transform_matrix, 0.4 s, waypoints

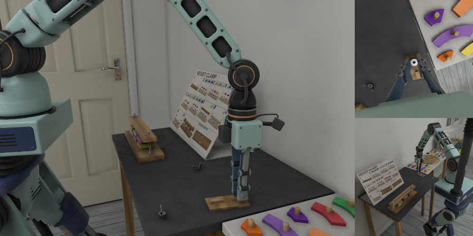R 557 -130 37, 0 0 -100, 6 -100 0, 22. Base. Camera 355 -714 386, 9 96 -26, 99 -10 -3
matrix: 0.998 0.063 0.004 0.557 0.063 -0.998 0.000 -0.130 0.004 0.001 -1.000 0.037; gripper: 0.022
base: 0.000 0.000 0.000

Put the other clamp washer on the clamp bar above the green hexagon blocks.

matrix: 0.998 0.063 -0.007 0.532 0.063 -0.998 -0.001 -0.087 -0.007 0.001 -1.000 0.077; gripper: 0.017
